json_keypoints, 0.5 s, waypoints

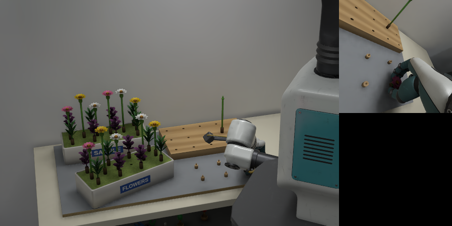R 282 -423 31, -11 -11 -99, 18 -98 9, 23, tips 15 28 124, 24 66 125, 6 66 125, -10 40 66, -21 39 60. Base. Camera -162 1010 989, 40 -80 -46, -90 -44 -2
{"arm": {"points": [295.0, -409.8, 149.9, 278.3, -402.0, 29.3, 286.1, -444.4, 33.3], "thumb": [15.3, 27.8, 124.2], "index": [23.8, 66.2, 125.0], "middle": [6.1, 65.9, 125.2], "ring": [-9.6, 40.5, 65.9], "little": [-20.9, 39.1, 59.7]}, "base": [0.0, 0.0, 0.000]}

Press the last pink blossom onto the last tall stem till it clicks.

{"arm": {"points": [296.6, -410.1, 169.1, 279.9, -402.3, 48.6, 287.7, -444.7, 52.5], "thumb": [15.1, 27.1, 124.3], "index": [23.8, 66.4, 125.8], "middle": [6.1, 65.8, 125.2], "ring": [-9.7, 40.9, 66.1], "little": [-20.9, 39.0, 59.2]}, "base": [-0.1, -0.1, 0.000]}
